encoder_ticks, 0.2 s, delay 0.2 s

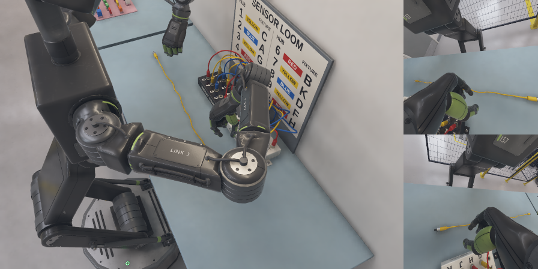R joints 95 47 -93 105 -64 91 99, 381 -192 146, 13 -22 -97, -76 60 -24, 12, tips 14 28 125, 15 66 125, 6 43 74, -10 40 66, -22 39 59. L joints 116 52 -121 105 123 -84 -96, 384 260 146, 16 25 -95, 78 57 28, 12, tips 15 -28 124, 15 -66 125, 6 -44 74, -10 -40 66, -21 -39 60. Torso joints 436. Base. Camera 68 -683 896, 26 55 -79, 91 -42 0
3125,2584,988,3246,1324,3083,3172,12,14,28,125,15,66,125,6,43,74,-10,40,66,-22,39,59,3363,2635,674,3247,3445,1091,950,12,15,-28,124,15,-66,125,6,-44,74,-10,-40,66,-21,-39,60,436,0,0,2048

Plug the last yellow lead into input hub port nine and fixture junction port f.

3124,2493,932,3179,1352,3213,3126,11,14,28,125,15,66,125,6,43,74,-10,40,66,-21,39,59,3355,2640,606,3174,3391,917,797,12,15,-28,124,15,-66,125,6,-44,74,-10,-40,66,-21,-39,59,436,0,0,2048
